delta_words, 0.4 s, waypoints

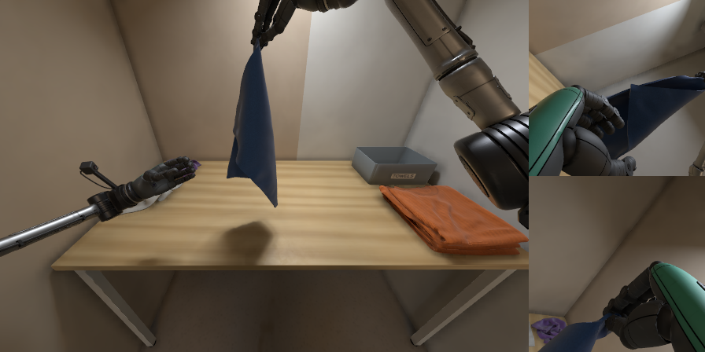R -12 -56 489, -54 76 36, -64 -65 42, 0, tips 16 43 123, 22 51 126, 5 47 125, -13 47 122, -28 49 109. L -218 215 403, 88 -39 -27, -28 2 -96, 36, tips 15 -21 125, 21 -72 125, 4 -72 125, -13 -73 121, -28 -75 109. Base. Head 0 24. Camera 523, 0 52 86, 100 0 0

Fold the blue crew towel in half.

R right 2 near 10 ccw 5t506539476i495473486m500489494l500501500 L right 11 up 13 away 11 tipaway 1 cw 2 tipleft 3 open 1t500500500i500500500m500501499r501500500l500500500 B500500500
